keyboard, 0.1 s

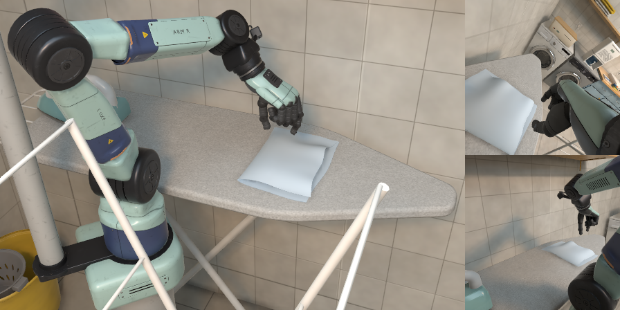R 81 666 1047, 0 100 0, 92 0 -38, 28, tips 14 17 125, 15 77 126, 7 44 74, -10 40 66, -21 39 59. Camera 1699, -2 58 82, 100 3 0

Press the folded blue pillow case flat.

> d4 f5 s3 e2 l1 x1
